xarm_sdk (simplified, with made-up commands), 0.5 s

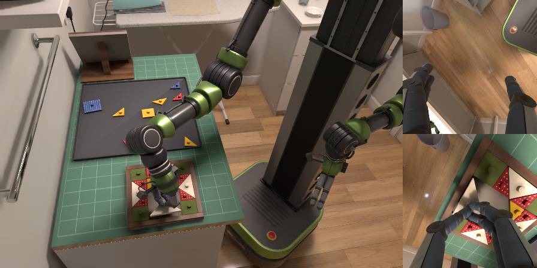R 646 -35 65, 0 0 -100, 12 -99 0, 0, tips 0 -6 145, 12 8 147, -12 3 146. L 213 240 21, 36 24 -90, -89 -20 -41, 126, tips 0 75 145, 12 -74 147, -12 -74 147. Base. Camera 895 369 870, -47 -50 -73, -76 64 5
right.set_servo_cartesian([645.8, -35.2, 64.7, -179.9, -0.2, 6.7])
right.set_gripper_position(0)
right.move_thumb(0.0, -6.2, 144.7)
right.move_index(11.5, 7.8, 146.7)
right.move_middle(-11.5, 3.4, 145.7)
left.set_servo_cartesian([212.7, 239.8, 20.6, -155.3, 8.0, -73.5])
left.set_gripper_position(850)
left.move_thumb(0.0, 75.2, 145.4)
left.move_index(11.5, -74.1, 146.5)
left.move_middle(-11.5, -74.1, 146.5)
base.move(0.0, 0.0, 0.0)

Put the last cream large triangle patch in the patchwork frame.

right.set_servo_cartesian([646.4, -34.3, 54.4, -179.9, -0.1, 6.2])
right.move_thumb(0.0, -2.3, 143.2)
right.move_index(11.5, 3.8, 144.9)
right.move_middle(-11.5, 2.2, 145.0)
left.set_servo_cartesian([212.8, 239.8, 20.6, -155.3, 8.1, -73.5])
base.move(0.2, 0.0, 0.0)
